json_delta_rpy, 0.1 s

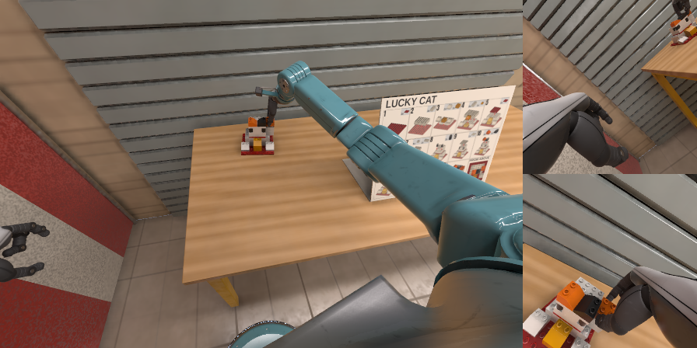R 725 -321 108, 9 19 -98, 91 -41 0, 15, tips 15 26 124, 15 67 126, 7 44 63. L 495 321 113, 33 -7 -94, -92 19 -34, 32, tips 16 -15 124, 15 -79 126, 6 -44 74. Base. Head -25 49. Camera 176 -33 509, 59 -28 -75, -42 -91 0

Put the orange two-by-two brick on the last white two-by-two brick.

{"right": {"position": {"x": 0.0, "y": 0.0, "z": -3.0}, "grip": 0.01, "thumb": {"thumb_x": 1.0, "thumb_y": 3.1, "thumb_z": -2.0}, "index": {"index_x": 0.9, "index_y": -3.2, "index_z": -2.0}}}
